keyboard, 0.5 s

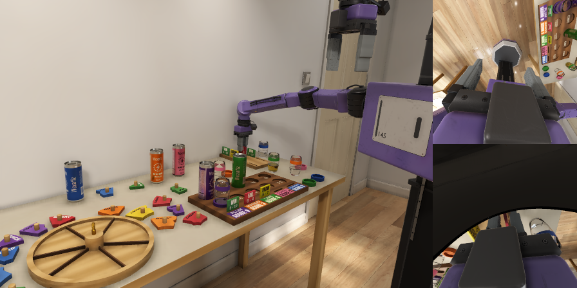R 153 421 1585, 0 100 0, 75 0 66, 24. L 295 -9 725, 0 100 0, -24 0 97, 94. Base. Camera 466, 1 25 97, 100 -4 0

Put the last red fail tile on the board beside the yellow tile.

R> x5
